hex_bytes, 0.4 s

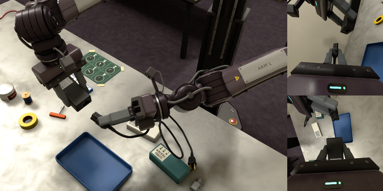R -173 534 487, 22 97 -7, -70 11 -70, 48. L -92 540 405, -95 8 -29, -5 91 42, 17. Camera 780, 0 74 67, 100 0 0

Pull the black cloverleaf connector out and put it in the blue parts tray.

800800800800800800A817106EB8057144F73F0FF2
